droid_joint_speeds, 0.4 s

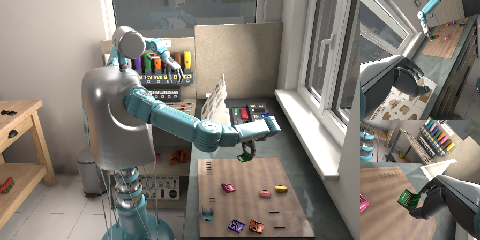R joints 72 61 -70 68 121 -78 -85, 494 -372 141, 0 7 -100, 10 99 7, 27, tips 15 18 124, 15 76 125, 6 45 63. L joints 141 63 -112 132 108 -55 13, 372 160 353, 0 0 -100, -58 82 0, 30, tips 15 -24 125, 21 -69 125, 4 -69 125. Torso joints 325. Base. Camera -230 -1303 878, 35 83 -44, 91 -41 -5

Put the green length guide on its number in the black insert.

[0.00, -0.01, 0.01, -0.02, -0.01, 0.02, 0.03, 0.88, 0.000, 0.000, 0.000, 0.000, 0.000, 0.000, 0.000, 0.000, 0.000, 0.00, 0.00, 0.00, 0.00, 0.00, 0.00, 0.00, 0.69, 0.000, 0.000, 0.000, 0.000, 0.000, 0.000, 0.000, 0.000, 0.000, 0.000, 0.000, 0.000, 0.000]
